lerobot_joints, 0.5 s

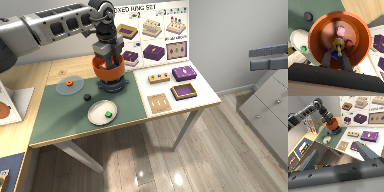R joints 13 45 25 118 -76 93 -15, 388 -266 291, 38 80 -46, 80 -54 -28, 110. L joints 84 21 -87 64 -95 89 101, 557 130 125, 0 0 -100, 85 -53 0, 26. Torso joints 468. Base. Camera 116 1 483, 62 1 -78, 1 -100 0
{"right_j1.pos": 13.4, "right_j2.pos": 44.6, "right_j3.pos": 25.1, "right_j4.pos": 118.4, "right_j5.pos": -76.2, "right_j6.pos": 93.3, "right_j7.pos": -14.7, "right_grip.pos": 100, "left_j1.pos": 84.4, "left_j2.pos": 21.4, "left_j3.pos": -87.0, "left_j4.pos": 64.4, "left_j5.pos": -94.9, "left_j6.pos": 88.5, "left_j7.pos": 101.2, "left_grip.pos": 23, "t1.pos": 468.5, "forward.pos": 0.0, "left.pos": 0.0, "turn_left.pos": 0.0}

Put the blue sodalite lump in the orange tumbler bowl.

{"right_j1.pos": 13.4, "right_j2.pos": 44.6, "right_j3.pos": 25.1, "right_j4.pos": 118.4, "right_j5.pos": -76.2, "right_j6.pos": 93.3, "right_j7.pos": -14.7, "right_grip.pos": 100, "left_j1.pos": 82.9, "left_j2.pos": 21.3, "left_j3.pos": -87.6, "left_j4.pos": 64.0, "left_j5.pos": -95.8, "left_j6.pos": 86.9, "left_j7.pos": 101.0, "left_grip.pos": 0, "t1.pos": 468.4, "forward.pos": -0.1, "left.pos": 0.0, "turn_left.pos": 0.0}
